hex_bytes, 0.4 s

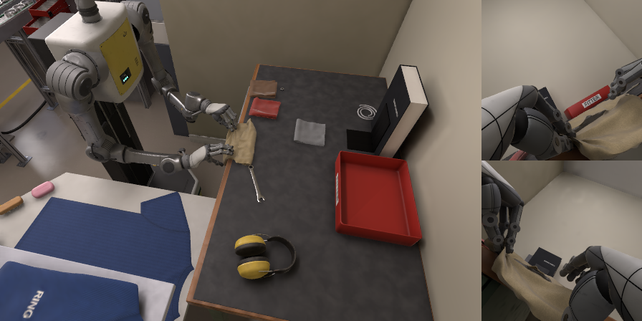R -76 919 754, 90 43 11, 43 -90 -1, 93, tips 10 -3 135, 25 105 136, 6 106 136, -12 107 132. L -44 886 893, 63 63 -44, -58 77 27, 0, tips 17 -43 135, 29 -52 135, 8 -54 136, -11 -48 129. Base. Camera 1820, -1 78 62, 100 1 0

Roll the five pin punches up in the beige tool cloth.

7E183C8717CE8088051B680980F7FB7FE7F98037FC7EB7FF800800800800800800800800800FF1800800800800800800800800800800800800800800800
